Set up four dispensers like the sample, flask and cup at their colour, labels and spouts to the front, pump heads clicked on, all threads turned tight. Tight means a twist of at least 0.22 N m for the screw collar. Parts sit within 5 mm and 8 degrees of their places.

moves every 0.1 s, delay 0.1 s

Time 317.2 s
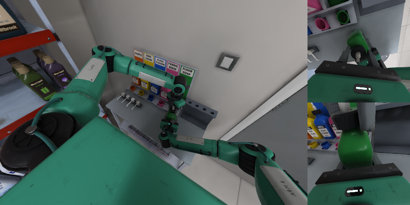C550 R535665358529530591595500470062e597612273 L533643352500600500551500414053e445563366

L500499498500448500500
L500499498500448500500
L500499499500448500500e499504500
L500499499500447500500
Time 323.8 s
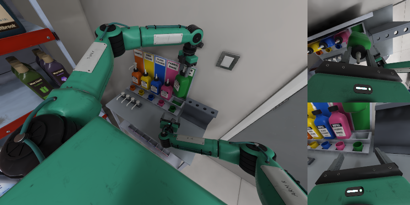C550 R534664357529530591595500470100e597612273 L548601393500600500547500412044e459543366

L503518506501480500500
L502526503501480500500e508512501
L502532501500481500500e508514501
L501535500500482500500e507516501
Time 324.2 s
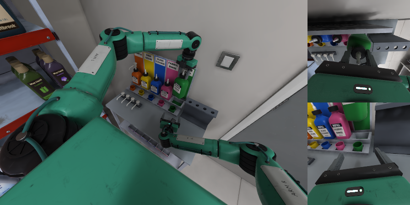C550 R534664357529530591595500470100e597612273 L549609396500600501568500427044e461547366

L500535499500482499500e505517501
L500529499500485499500e503514500
L500521499500489500500
L500512498501493500500
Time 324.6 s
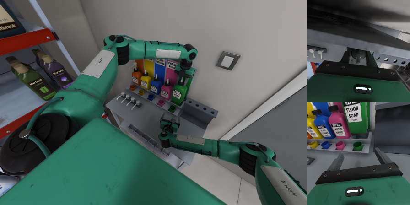C550 R534664357529530591595500470100e597612273 L550624396500600500584500446044e463553366

L500506498501496500500
hold
L500499498
hold
hold
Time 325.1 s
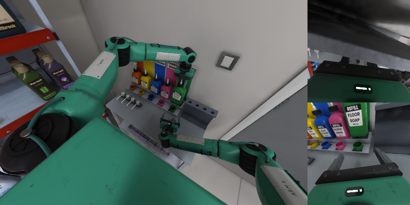C550 R534664357529529591595500470100e597612273 L550628396500600501588500452044e463555366

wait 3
L503506500501500500500
L505514502502500499500
L504520501
L502520499
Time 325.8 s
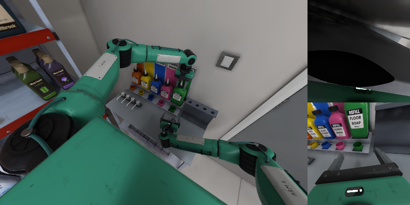C550 R534664358529529591595500470100e597612273 L551631397501600502588500452044e464556366

L500517498
L500514498
L500510499
L500507499
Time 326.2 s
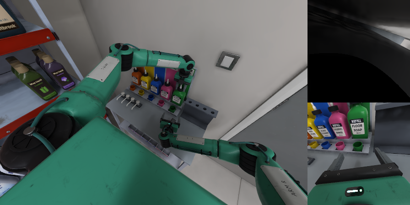C550 R534664357529530591595500470100e597612273 L551639397501600502588500452044e465561366

L500503498
L500500498
hold
hold
hold
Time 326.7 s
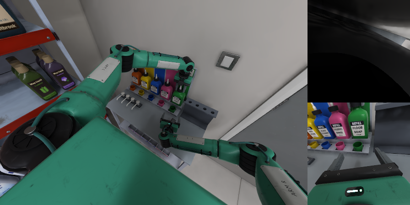C550 R534664358529529591595500470100e597612273 L551641397501600502588500452044e465562366

L500499499500500500516
hold
L500499498
hold
R498496492 L500498498
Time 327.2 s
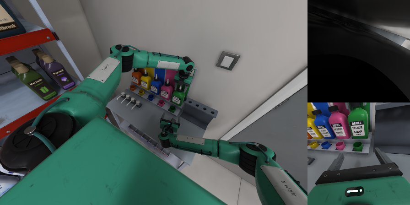C550 R534664357529530591595500470100e597612273 L551641397501600502588500452060e465562366

R494492480 L500496499
R491489469 L500487499e503492500
R489488463 L500473498
R489488464 L493466497
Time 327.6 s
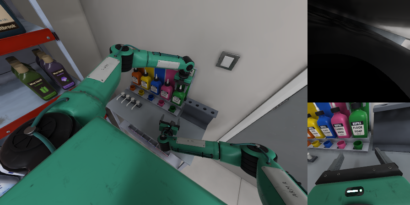C550 R533662352529530591595500470100e599612272 L551640397501600502588500452060e465561366

R490490470 L482471494501499500500
R494493482 L468485491502498500484
R498496492 L456500489502498499500
L448511489501498499500e451501499
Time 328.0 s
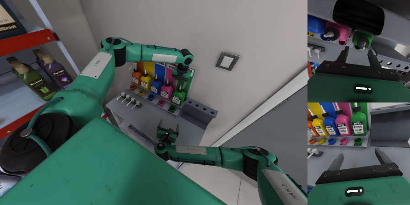C550 R528658339528530591595500470100e599614270 L544629395501600504588501453060e456555367

R500499499 L445515493501498499500e450502496
L446516498501498499500e451503493
Re500498503 L447517503501498500500
L447517507501498500500
